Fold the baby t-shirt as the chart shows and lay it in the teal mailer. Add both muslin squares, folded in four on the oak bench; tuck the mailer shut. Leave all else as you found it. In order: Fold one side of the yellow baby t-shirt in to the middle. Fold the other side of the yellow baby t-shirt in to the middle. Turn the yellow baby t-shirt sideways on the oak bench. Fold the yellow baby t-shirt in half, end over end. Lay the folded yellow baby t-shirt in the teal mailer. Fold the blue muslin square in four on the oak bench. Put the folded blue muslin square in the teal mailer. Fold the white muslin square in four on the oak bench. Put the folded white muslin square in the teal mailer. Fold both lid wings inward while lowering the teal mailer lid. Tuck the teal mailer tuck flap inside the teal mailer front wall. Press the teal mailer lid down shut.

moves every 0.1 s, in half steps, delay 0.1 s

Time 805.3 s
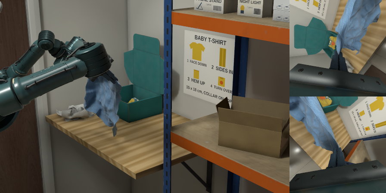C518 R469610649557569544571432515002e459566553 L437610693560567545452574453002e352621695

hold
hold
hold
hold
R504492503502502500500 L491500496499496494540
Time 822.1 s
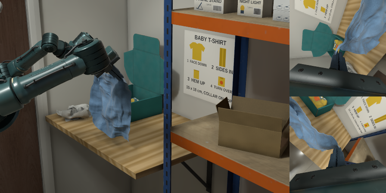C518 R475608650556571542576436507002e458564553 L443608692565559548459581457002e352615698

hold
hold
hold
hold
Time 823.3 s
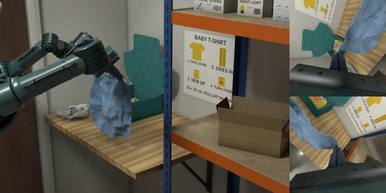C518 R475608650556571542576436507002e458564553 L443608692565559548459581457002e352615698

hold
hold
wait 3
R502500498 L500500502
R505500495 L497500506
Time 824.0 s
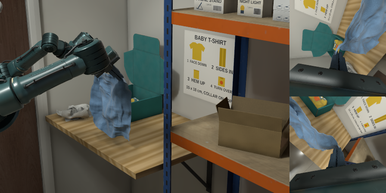C518 R475608650556571542576436507002e458564552 L443608692565559548459581458002e352615698

R506500491 L494500509
R506500491 L492500509
R506500491 L492500509
R508500491 L492502509
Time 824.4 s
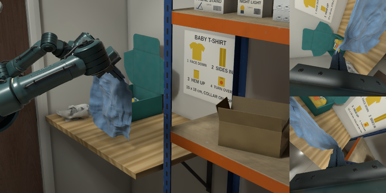C518 R476608648556571542576436507002e458564550 L442608694565559548459581457002e350615698

R508500489 L492502509
R500500500 L500500500
hold
hold
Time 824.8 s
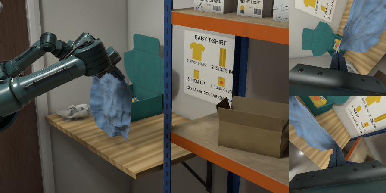C518 R476608648556571543576436507002e458564550 L442608694565559548459581457002e350615699

hold
hold
hold
hold
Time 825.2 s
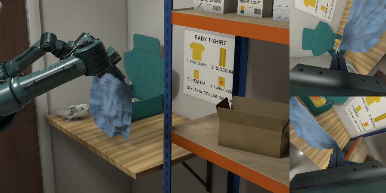C518 R476608648556571542576436507002e458564550 L442608694565559548459581457002e350615699

hold
hold
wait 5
R498500498 L498500500
R493500493502504500500 L492500490
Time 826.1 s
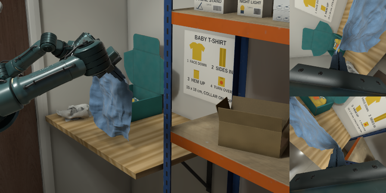C518 R476608648556571542576436507002e458564550 L441608694565559548459581458002e350615699

R485500485504510501500 L483500480502500498500
R476502477508514502500 L475502471505500497500
R473504472508516502500 L470506466505500497500
R471506472508516502500 L468508465505498495500
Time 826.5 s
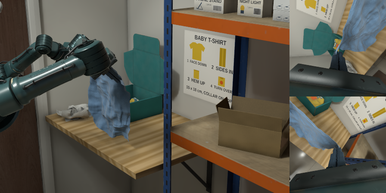C518 R472608643559569541577436496002e458563548 L436608688566556550461583460002e348616699

R473508472510516502500 L470508466503500494500
R475510473510516502500 L474512466503500496500
R474510475507516503500 L477514469505500497500
R476512475507516503500 L479516471505500497500
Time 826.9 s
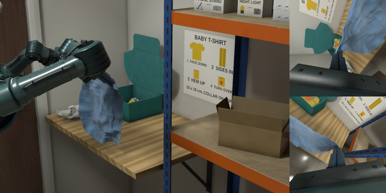C518 R466610637563568538577438483002e459563547 L430611681568552552464585462002e346619698

R478514477508516502500 L478520475503500496500
R480522476506510501500 L480528476503500496500
R480528476 L482536476
R480536476 L484542479502500498500
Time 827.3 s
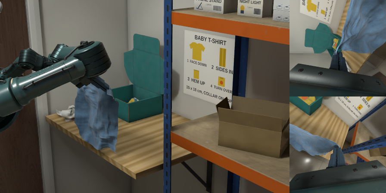C518 R461614632565567536576440474002e459565546 L426617676569549553466587464002e344623697

R482542478 L485544481
R485548481 L491546486
R489550484 L498546491
R498548491500500502500 L505548495500500502500
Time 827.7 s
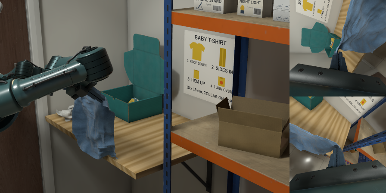C518 R458624627565567536576440475002e461569546 L424626672570548553467587464002e340628696

R505548497 L508548500497500504500
R510548502497500504500 L513548505495500505500
R513548505 L515546509495500507500
R515544509499500504500 L517538509497500506500
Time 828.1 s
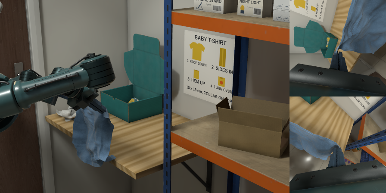C518 R460635628564569535577441475002e462574547 L426637673567552552464585461002e338632695

R518538512 L520532512497502506500
R524530515500500502500 L525526519495502505500
R527526517 L528524524495500505500
R530524524 L532522525495500505500
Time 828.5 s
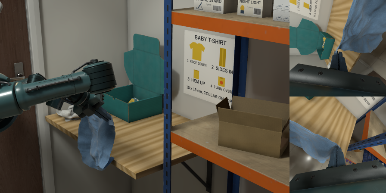C518 R465642631563570535578442476002e463579548 L432643677566557550460582459002e338633694

R535522527500500502500 L535518527497500506500
R539518528 L537516530497500506500
R539516530 L537514530495500505500
R537514530 L537512528495500503500
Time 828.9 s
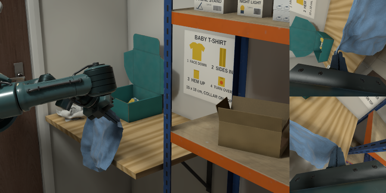C518 R473647637562571534578443476002e463581552 L440647683563561548457579456002e342632693

R537512528500500500500 L535510527497500504500e518488501
R537510528 L533510527
R537510528 L535508527500500502500
R537508528 L535508527
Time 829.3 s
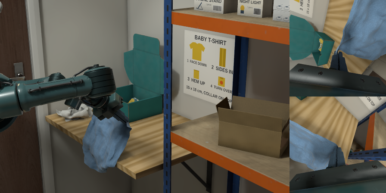C518 R482649644562571534578443476002e462584555 L449649690562563548455578455002e346630693

R537506528500500500500 L535508529498500502500
R537506528 L535506529
R537506528 L535506527
R539506528 L535506527500500502500
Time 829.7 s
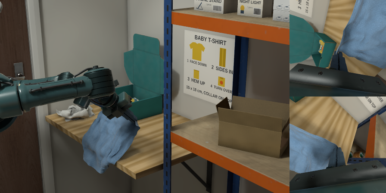C518 R489651649562571534578443476002e461586560 L456651695561564547455577455002e351629691

R539504528 L535504529
R537504528 L535504527
R537504528 L535506527
R539504528 L535504529
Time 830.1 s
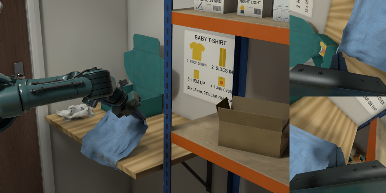C518 R498652656562571534579443476002e459589566 L464652701561564547454576455002e357627689

R537502528 L535504529498500502500
R537502528 L535502527
R539502528 L535502527
R539502528 L535504529
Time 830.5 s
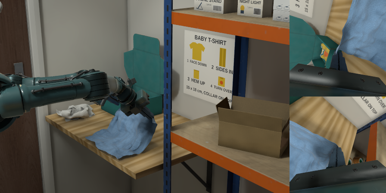C518 R506652662562571534579443476002e456592573 L472653707560565546454576454002e364624686

R537504528 L535502529
R532500523 L528502522
R523500517 L521500516
L510500510
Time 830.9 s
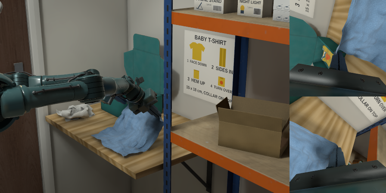C518 R513653667562571534579443476002e452596580 L479653712560565546454576454002e370621683

R504500503
hold
L500500500
hold
hold
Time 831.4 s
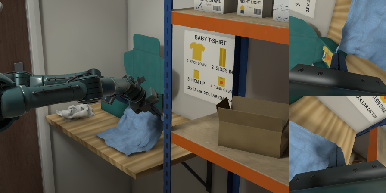C518 R513653668562571534578443476002e451596581 L479653713560565546454576454002e371621682

R491498492500500502500 L491496494
R481498484 L480496486500502502500
R472498476498500502500 L470496478497502504500
R465498471497502504500 L467498473497500504500
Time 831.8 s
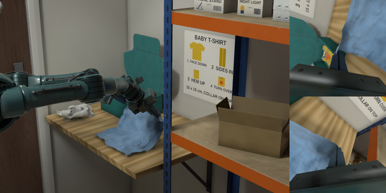C518 R510653665561571534579443477002e454594576 L475652710560566545453575454002e367622685

R463498470 L465500473497500504500
R463500472497500504500 L463502472497500504500
R463506472 L463506470495500505500
R465510473499500504500 L465510471497500506500e475506513
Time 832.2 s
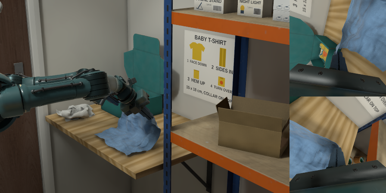C518 R501653658560573533580445477002e458590569 L467653704558568544451573452002e361625688

R465516471 L467516471497500506500
R465522473 L467522473
R466524475498500502500 L468524474497500504500
R468526475 L468526474497500506500
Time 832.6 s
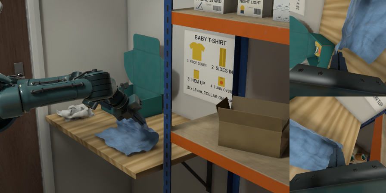C518 R494657652559574532581446478002e460589564 L460657698556571543449570451002e356628690

R470528474 L470526476
R470530476500500502500 L472530476497500504500
R472532478499500504500 L474532479495500503500
R476534479 L473536481495500503500
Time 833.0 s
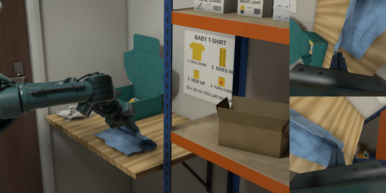C518 R487663647558575532582447478002e461591561 L453663692554573541447568449002e351632690

R477538481 L477538481497500504500
R479538484498500502500 L479538484497500506500
R484532489497500504500 L484532487497500506500
R487526491 L489526492497500504500
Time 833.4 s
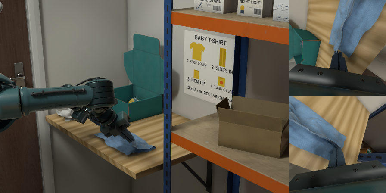C518 R483671644556576531583448479002e462595560 L449671689552576539445565448002e348635689

R493516497 L495514495
R498504500
hold
hold
hold
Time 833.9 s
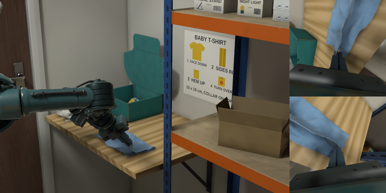C518 R482673643556577531583448479002e461596560 L448673688551576539445564447002e348636689

R494510497 L498510502
R489520494 L494518501
R485526493 L494524499
R487522493502502500500 L496520499
R493514495 L496514499
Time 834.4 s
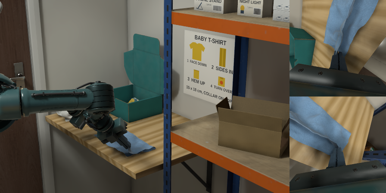C518 R479677642556577531583448478002e461598560 L447677688552576539445564447002e346637688

R498504498500500500500 L498504500498500502500
hold
hold
R500500500500500500518 L500500500500500500518
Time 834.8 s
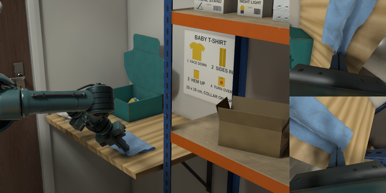C518 R479678641556577531583448478002e461599560 L447678688551577538444564447002e346637688

hold
hold
hold
hold
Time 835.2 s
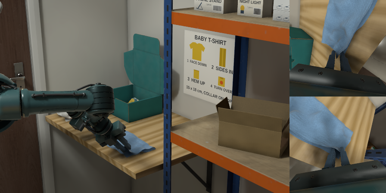C518 R479678641556577531583448478020e461599560 L447678688551577538444564447020e346637688

hold
R498500500 L498500500
R491494496 L493494495
R483488491 L484488489
R478480486 L479480484
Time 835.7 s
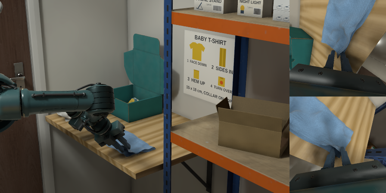C518 R477677640556577531583448479020e462598559 L445676687551577538444564447020e345637689

R475474483 L477474481
R473468481 L473468481
R473468483 L473466481
R482478488 L484478487
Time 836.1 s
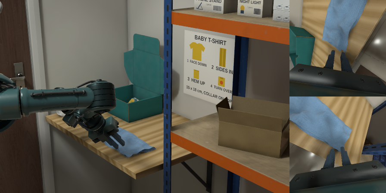C518 R471670637556577531583448478020e463594556 L439670683551577538444564447020e342636690

hold
hold
hold
R500498500 L500498500
R500490500e500488502 L500490500e499484504
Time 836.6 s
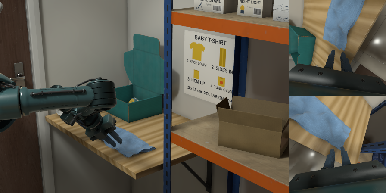C518 R470669636556577531583448478020e463593555 L439669682551577538444564447020e342636691

R500474500e500472502 L500474500e499468504
R500460500e500460500 L500460500e500460502
R500454500e500456500 L498454500e500460500
R500456500e500458500 L500456500e500460500
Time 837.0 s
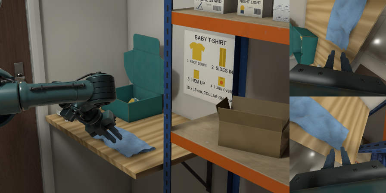C518 R470661636556577531583448478020e463585555 L439661682551577538444564447020e342628691

R500468500e500464502 L500468500e498462500
R500486500 L500484498e498476498
hold
R500500500 L500502500
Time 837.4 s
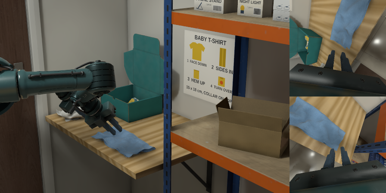C518 R470657636556577531583448479020e463580556 L439656682551577538444564447020e342623691

hold
hold
R496500499504506503530 L500498500502504502530
R494502497507514507500 L500500500501506504500
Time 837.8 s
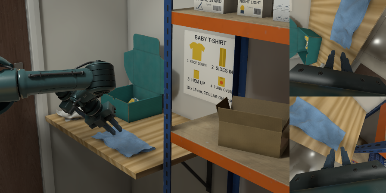C518 R470657636556577531583448478020e463581556 L439657682551577538444564447020e342623691

R491504494510522512500 L500502498501508506500
R489502494511526514500 L500502498500510508500
R487504495513526517500 L500502498500512508500
R487504495513528517500 L498502498500512510500
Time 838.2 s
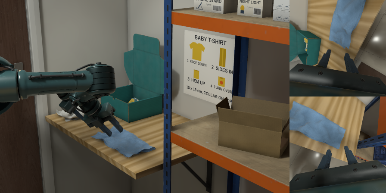C518 R468657635554580528582458461050e463583555 L439657682549579535437561452050e342621692

R487504495513528517500 L498502498502510511500
R486502497513528517500 L500502498502510509500
R487504495513528517500 L501502496500512508500
R489504496513528515500 L500502498500512510500
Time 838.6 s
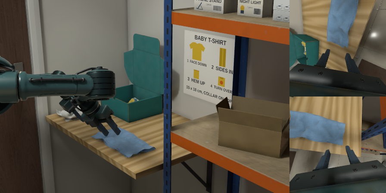C518 R465658634549584525576474440050e463586554 L438658681547582532429557458050e344620692

R486504497513528515500 L498502498500510510500
R486502499513526517500 L499502496500510508500
R484504497515526517500 L501502496500512508500
R484504497513528517500 L500502498502512511500
